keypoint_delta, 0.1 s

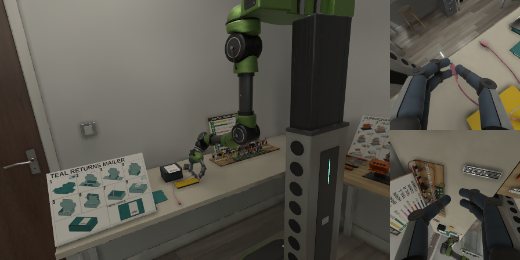R 753 368 1499, -39 92 8, 57 31 -77, 16, tips 0 -17 145, 12 16 147, -12 16 147. L -29 507 1034, 2 62 -79, -94 28 20, 6, tips 0 9 145, 12 -17 147, -12 -11 145. Base. Camera 604, -2 23 97, 100 9 0

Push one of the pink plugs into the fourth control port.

R500500500502501496497498503t500500500i500500500m500500500 L566463537470519526458526522t500490496i500500500m500520490 B500500500
